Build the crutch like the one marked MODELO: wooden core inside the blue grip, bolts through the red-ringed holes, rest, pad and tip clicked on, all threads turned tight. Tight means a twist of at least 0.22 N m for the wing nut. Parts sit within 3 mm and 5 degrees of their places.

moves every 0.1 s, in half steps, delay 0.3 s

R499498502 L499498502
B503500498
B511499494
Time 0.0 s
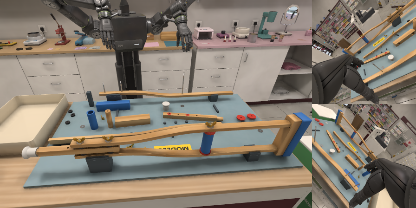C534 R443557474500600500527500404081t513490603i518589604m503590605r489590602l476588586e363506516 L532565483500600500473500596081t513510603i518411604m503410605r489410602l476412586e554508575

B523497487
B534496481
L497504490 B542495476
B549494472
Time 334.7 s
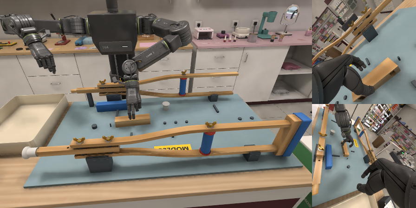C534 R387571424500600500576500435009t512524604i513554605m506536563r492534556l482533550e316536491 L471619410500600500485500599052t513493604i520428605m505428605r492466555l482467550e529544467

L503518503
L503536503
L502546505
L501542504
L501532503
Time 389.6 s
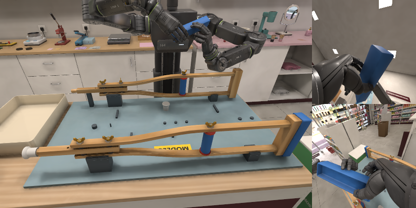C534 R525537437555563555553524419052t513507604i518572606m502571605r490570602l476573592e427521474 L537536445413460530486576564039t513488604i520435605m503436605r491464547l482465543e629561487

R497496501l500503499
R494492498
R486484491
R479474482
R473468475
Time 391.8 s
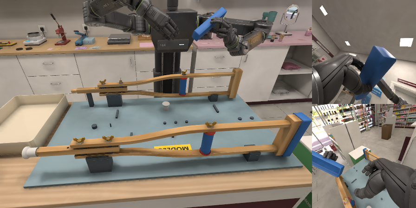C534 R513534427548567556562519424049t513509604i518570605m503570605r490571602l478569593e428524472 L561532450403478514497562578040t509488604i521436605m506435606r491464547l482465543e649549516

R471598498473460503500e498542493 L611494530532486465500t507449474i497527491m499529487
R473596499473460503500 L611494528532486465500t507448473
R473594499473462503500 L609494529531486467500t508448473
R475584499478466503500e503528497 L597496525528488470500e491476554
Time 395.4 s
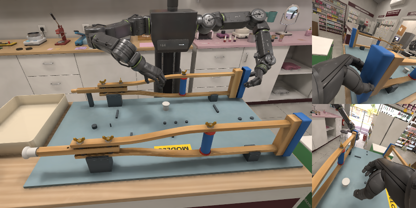C534 R498586424507593537598500482050t513508604i518571605m503571605r490571602l478569593e427547469 L620609465414551495494501600040t514490605i521437605m505437606r491463546l481465542e653541547

R495500502 Lt506444470i497528490
Ll501500500
Lt507445470m500530485
Lt507447473i494525491m500529486
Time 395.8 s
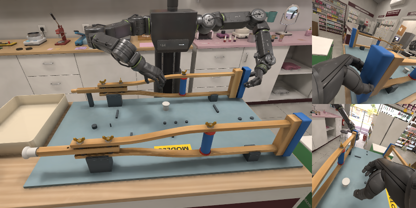C534 R498587424507593537598500482050t513508604i518571605m503571605r490571602l478569593e426547469 L620609465414551495494501600039t513489605i521437605m504437606r492464547l481465543e653541547

Lt507452479i494522494m499526489
L497498503t506459485i496518495m500522491r500499499l500500499
L495500502503496499500t504467491i500515497m502518494
L493500502505494498500t501472493i501513497m503515495
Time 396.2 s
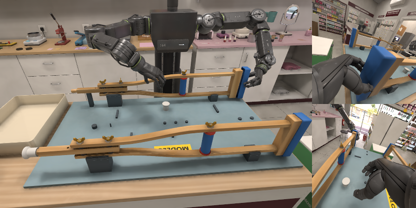C534 R497587424507593537598500482050t513508604i518571605m503571605r490571602l478569593e426547469 L620609465414551495494501600039t511489605i522438605m505437606r492464547l482465543e653541547

L491500501505492498500t500474494i499512498m501514496
L491498501505492498500t500473494l500500501
L491500501505492498500t501463488i498516496m500518493r500501501
L491500501505494498500t505449477i498524492m499526488
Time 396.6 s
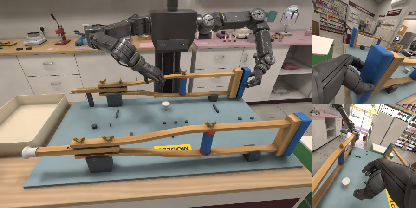C534 R497587424507593537598500482050t513508604i518571605m503571605r490571602l478569593e426547469 L619609465414551494493500600040t514490605i520437606m505437606r492463546l481465542e653541547

Lt507445470i497528490m498530485
Lt507445470
hold
Lt509447473i497526492m497529486
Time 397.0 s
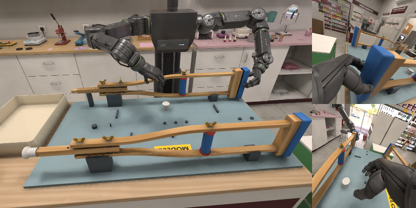C534 R497587424507593537598500482050t513508604i518571605m503571605r490571602l478569593e426547469 L618609464415553492488497599039t512489605i521437605m507437606r492464547l481465543e652539548

Lt509450476i498524492m497528487r500500499
Lt507456483i499520495m499524490
L497496503t504464488i499516496m498520492r500499499l500500499
L493496502t503472494i498511498m495516495
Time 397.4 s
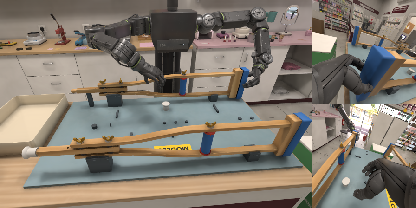C534 R497587424507593537598500482050t513508604i518571605m503571605r490571602l478569593e426547469 L618609464416553492488496599039t511489604i519437605m506437606r492464547l481465543e652539548

L491496501t503477496i498509499m497514496
L489496500t502477496m499513496l501500500
L489498502t502470493i499512498m500515495l501500501
L487498502t504457485i498519495m500522491r500501501
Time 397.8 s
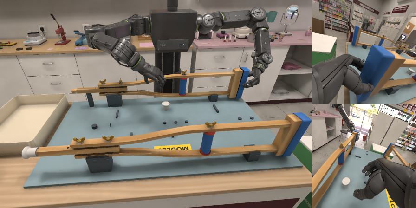C534 R497587424507593537598500482050t513508604i518571605m503571605r490571602l478569593e426547469 L618609464416553492488496599040t513489605i521437606m505437606r492463546l481465542e652539548

L482498502t507445471i497528490m499530485
L478498501t508444470
L477498500
Lt508445471m498530485
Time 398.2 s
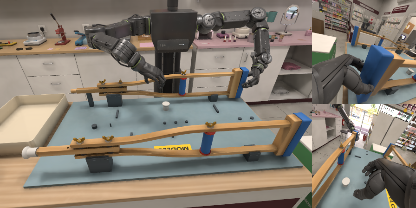C534 R498587424507593537598500482050t513508604i518571605m503571605r490571602l478569593e426547469 L616609464416553492488496599040t513489605i520437606m505437606r492463547l482465543e652539548

R493500502500500500500 L478498501t508447473i497527491m498529486
Lt508450476i498524492m499528487
Lt507457483i499520494m501524490r500499499
Lt505464489i500518496m503519494
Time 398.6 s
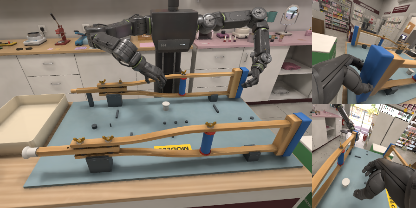C534 R498586424507593537598500482050t513508604i518571605m503571605r490571602l478569593e426547469 L616609464416553492487496599039t511488605i520437606m506437606r492464547l482465543e652539548

Lt505466491i500516497m504517495
Lt505467492i499515497
L485500501t505466491i499516496m501518494
L491500501t507454482i498522493m500524490
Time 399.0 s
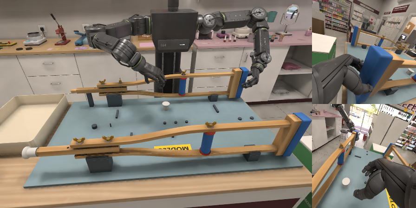C534 R498587424507593537598500482050t513508604i518571605m503571605r490571602l478569593e426547469 L616609464416553492488496599040t510489604i519438605m504437606r492463547l482465543e652539548

L497500503t509446473i497527490m500529487
L501498503t509445471i497528489m499529486
L503500503497500501500
L503500503496500501500t509445471i501529489m502529486
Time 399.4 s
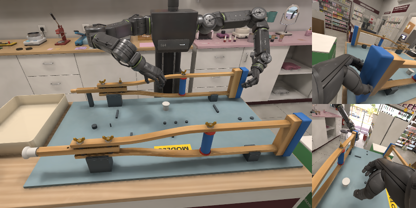C534 R498587424507593537598500482050t513508604i518571605m503571605r490571602l478569593e426547469 L616609464416553492488496599039t510489604i519438605m504437606r492463547l482465543e652539548

L501500503494500500500t508446472i501528490
L499500504494500500500t507449476i498525491m499527488
Lt507455483i495519494m499523491
Lt506463489i498516496m498519493l500500499
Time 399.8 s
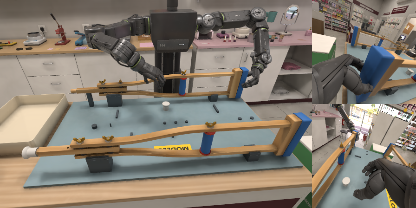C534 R497587424507593537598500482050t513508604i518571605m503571605r490571602l478569593e426547469 L616609464416553491488497599039t510489604i522439605m505437606r492463547l482465543e652539548

L497498501498500499500t506471493i498511497m497516495
L499498502t505477496i498508498m498513496
Lt504478497i499508499m499512497
Lt503470493i499513497m499515495r499501501l500500501
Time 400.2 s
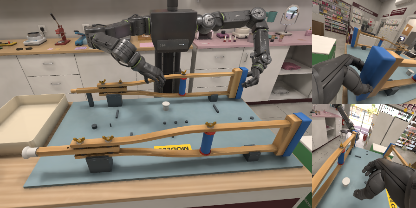C534 R497587424507593537598500482050t513508604i518571605m503571605r490571602l478569593e426547469 L616609464416553490488499599040t510490604i521438605m506437606r492463547l482465542e652539548

Lt504454483i498521494m500523491
L496498501499504497500t507444471i497529490m499529486
L492498499500506494500m499530486
L487498500500506494500
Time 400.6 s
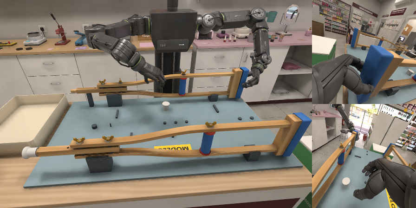C534 R497587424507593537598500482050t513508604i518571605m503571605r490571602l478569593e426547469 L617609464416553490488500599040t512490605i520437605m505437606r491464547l481465542e652539548

L485498499t509446472i495526491m497529486
L481498499t509449476i495524492m498527488
L478498501t509455482i496520494m500524490r500499499
Lt508462488i498516496m502520493l500500499
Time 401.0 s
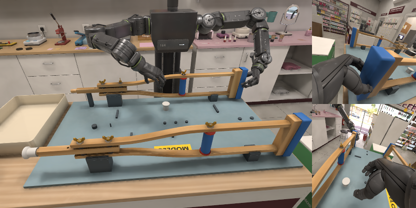C534 R498587424507593537598500482050t513508604i518571605m503571605r490571602l478569593e426547469 L616609464417555492491500600039t509489605i522439605m505437606r491464547l481465543e652539548

L482500502500502500500t508471493i500512497m501515495
Lt507475495i499510498m499513496
Lt507476496i499509499l501500500
L482498502t507466492i499513498m500516495r500501501l501500501
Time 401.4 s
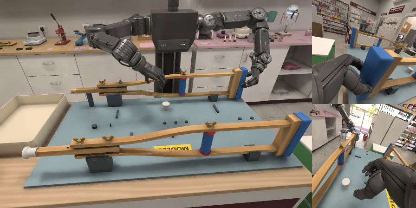C534 R498587424507593537598500482050t513508604i518571605m503571605r490571602l478569593e426547469 L616609464417555492490500600040t508490604i520438605m506437606r491463547l481465542e652539548

Lt510451481i498521494m500524491
L487498502t512443470i498527490m500528487
L497498503m499529487
L507498505500500500500
L513496505501498498500t511444471m500528487
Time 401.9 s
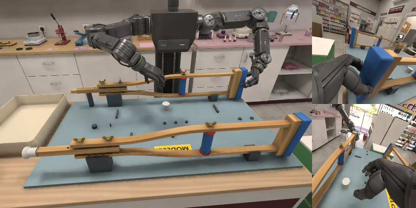C534 R498587424507593537598500482050t513508604i518571605m503571605r490571602l478569593e426547469 L616609464417556492491500600040t509490604i520438605m505438605r491464547l482465543e652539548

L514496507501494496500t511447474i493524491m497527488r500499499
L514494509504488495500t510452480i492520493m497524490
L510494512507484492500t510460487i493517496m497521493l500500499
L506492513508480490500t508468492i496513497m496517495r500500499
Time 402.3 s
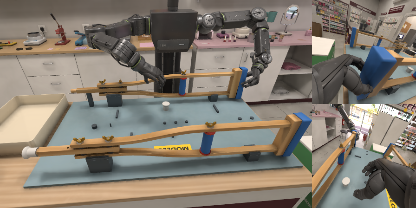C534 R497587424507593537598500482050t513508604i518571605m503571605r490571602l478569593e426547470 L616609464417556492491500600039t509490604i525440605m507438605r491464548l482465543e652539548

L502492511508480490500t505476496i498509498m498512497
L500492511507482492500t500479496i499509498m499510497
L501494509505486493500t499472494i499513497m499512496r500500501l500500501
L502496507504492495500t500458486i498520495m500519493
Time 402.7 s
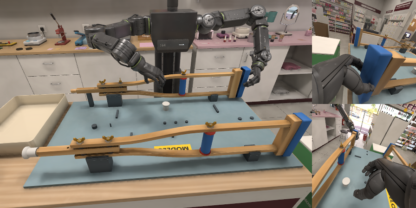C534 R498587424507593537598500482050t513508604i518571605m503571605r490571602l478569593e426547469 L619608465421559487482497598040t516490605i520437606m506438606r491463547l481465542e652535550

Lt503445473i497529490m499527487
Lt504444471i497529489m499528486
Ll501500500
hold
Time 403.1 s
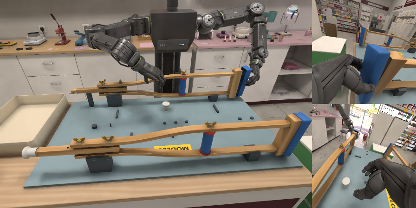C534 R497587424507593537598500482050t513508604i518571605m503571605r490571602l478569593e426547469 L619608466425563482473495596040t515490605i520437606m505438606r491464547l481465543e651532553

L497498503t506447474i499526491m497527488r500500499
L497498503498498495500t505452480i500522493m497524490
L496498505496496488500t503459486i501519495m500520493
L494496504497496486500t500465490i502516496m505515495
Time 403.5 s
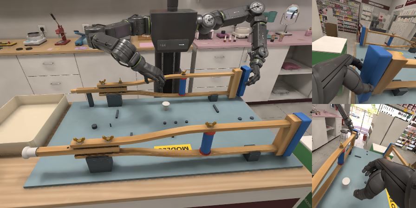C534 R497587424507593537598500482050t513508604i518571605m503571605r490571602l478569593e426547469 L620608466425564482473495596039t512490605i517438605m507438606r491464547l482465543e651532553

L490496503t499469492i501514497m502514495
L489498502500498494500t498473494i500511498m501513496
L487500500t500474495
L491502497t504466491i499515497m499518494
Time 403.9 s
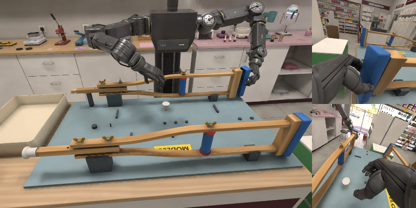C534 R497587424507593537598500482050t513508604i518571605m503571605r490571602l478569593e426547469 L620608467428567480471497596040t513490605i519437605m504438606r491464547l482465543e650531555

L494504494t507452481i498522493m499526489r500500501
L496504492500506500500t510445472i497527490m498530485
L497504490500512500500t510445471
L495502490500518500500t512445471m495531485r500500499
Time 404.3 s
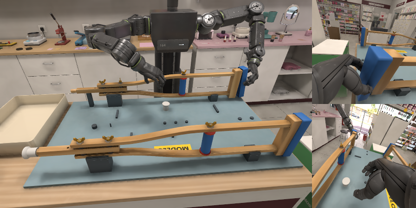C534 R497587424507593537598500482050t513508604i518571605m503571605r490571602l478569593e426547469 L618608466430569480470498596040t508490604i520438606m506437606r491464547l482465543e650532555

L495502490499524502500t512447473i495525491m495530485e507512470
L492502493499526502500t512451478i495522493m496528488e506516472
L491500495499526502500t511457484i496518494m496524490e506518479
L492500497499518502500t509464489i498515496m500519493l500500499
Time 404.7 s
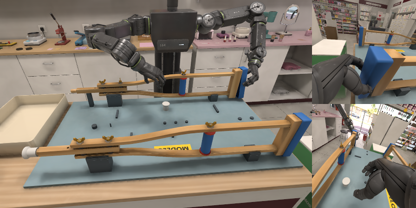C534 R497587425507593537598500482050t513508604i518571605m503571605r490571602l478569593e426547469 L617608464429569484476498597038t507489604i522439605m509437606r492464548l482465543e651532551

L496498501t505472494i501512498m505513496
Lt502475495i501511498m503512496
Lt501475495m500513496
Lt502467491i498515497m499517494l500500501
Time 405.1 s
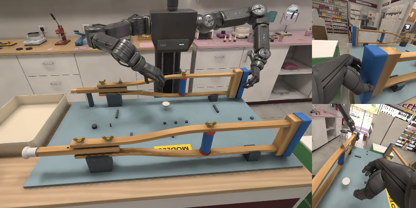C534 R498587424507593537598500482050t513508604i518571605m503571605r490571602l478569593e426546469 L616609463427568494490498599040t512490605i519437605m502438606r492464547l482465543e652534548

Lt505453482i497522494m499524490r500500501
L497498501t508444471i497528490m499530485
L495498502
L490498503
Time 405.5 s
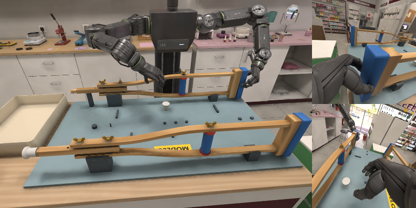C534 R497587424507593537598500482050t513508604i518571605m503571605r490571602l478569593e426546469 L616609463426567495491498600040t512490605i520437605m505437606r492464547l481465542e652535547

L488498504t508446473i494526491r500500499
L488498504t508450478i494522493m497527488
L486498503t507457484i495519494m497523490l500500499
L489498502t507465490i496515497m496519493r500499499
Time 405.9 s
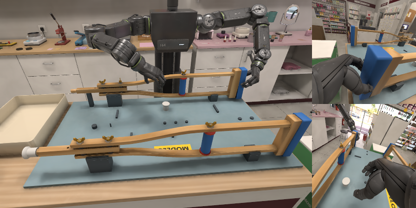C534 R497587424507593537598500482050t513508604i518571605m503571605r490571602l478569593e426546469 L616609463426567495491498600039t510489605i524439605m507437606r492464548l481465543e652535547

L491498501t506473494i497510498m495516495
Lt505481497i498507499m497512497
Lt503482498i499507499m499511497
Lt503475495i499510498m499513496r500501501l501500501
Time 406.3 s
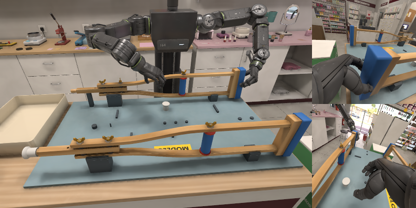C534 R497587424507593537598500482050t513508604i518571605m503571605r490571602l478569593e426546469 L614609464426567495491498600040t511490605i522438606m507437606r492464547l481465542e652535547

Lt504460488i498517496m500520493r500501502l501501502
Lt507446474i497526491m499528487
L493500502t508444470i497528490m499530485
L485500501499500502500r500500499l500499499
L478498501499500504500m496530484
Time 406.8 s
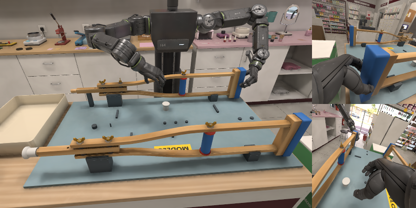C534 R497587424507593537598500482050t513508604i518571605m503571605r490571602l478569593e426546469 L614609463426567495491498600040t512490605i520437606m505437606r492464547l482465543e652535547

L474498501t507447473i495525491m497528486
L470498502499502504500t506452479i495522493m498525489
L464498500499502504500t505458486i496517496m498521492
L466498500t505466491i497513497m498517494r499499499
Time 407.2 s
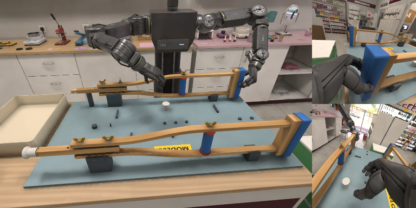C534 R498587424507593537598500482050t513508604i518571605m503571605r490571602l478569593e426546469 L613609463426567494491498600039t512490605i523438605m506438606r492464547l482465543e652535547

Lt505474495i499510498m502513496
Lt505476496m501512497
Lt506468493i499514497m501516495r500501501
L474502501499502502500t509453483i498521494m500523491l500501501
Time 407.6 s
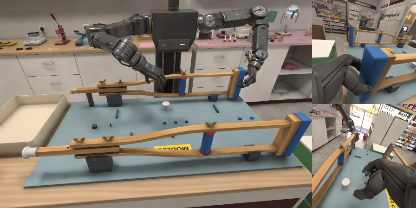C534 R499586425507593537598500482050t513508604i518571605m503571605r490571602l478569593e426546469 L612608463425566494490498600040t508490604i519438605m504438606r492464547l482465543e652535547

Lt512444472i498527490m499529486
L480502501t513444471i498528489
L490502503l501499500
L499500504i498527490r500499499
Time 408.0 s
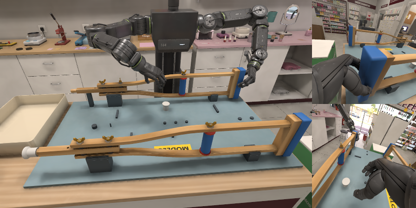C534 R498587425507593537598500482050t513508604i518571605m503571605r490571602l478569593e426547470 L611608463425566494491498600040t506491604i519439605m505438605r491464547l481465543e652535547

L503502503
L508502503t512445473m498528487
L509502503t511449478i501524492m498526489
L509502503t509454483i502521494m498523491
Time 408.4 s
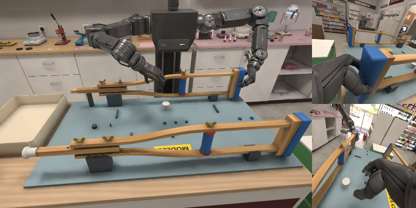C534 R497587424507593537598500482050t513508604i518571605m503571605r490571602l478569593e426547470 L611608463424565494491498600039t506490604i516439605m506438605r491464547l482465543e652536547

Lt507460487i501518495m499520492
Lt506465491i500515496m502518494
Lt505470493i499513497m501516495
Lt504469493i498514497
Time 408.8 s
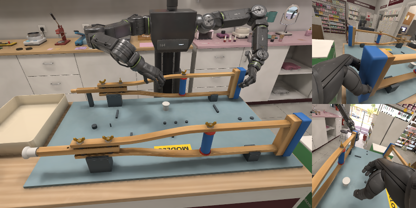C534 R497587424507593537598500482050t513508604i518571605m503571605r490571602l478569593e426546469 L612609463424565495492498600039t508490604i519438605m503438606r491463547l482465543e652536547

Lt505458486i497520494m498522491
hold
Lt502481497i500509498m500509497
Lt501501500i501500500m501500500
Lt501502500i501499500m501499500
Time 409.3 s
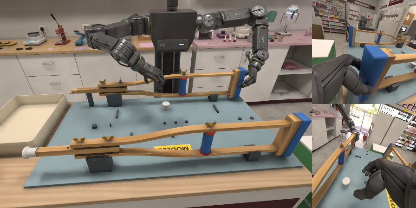C534 R497587424507593537598500482050t513508604i518571605m503571605r490571602l478569593e426546469 L612609463424565495492499600040t508490604i519438605m505437606r491463547l482465543e652536547

Lt500502500i500498500m500498500
Lt500502500i500498500m500498500
Lt500503500i500496500m500496500r500500501
Lt502505500i500491500m500491500r500500503l500500502
Lt502505500i500490500m500490499r500502505l500502504
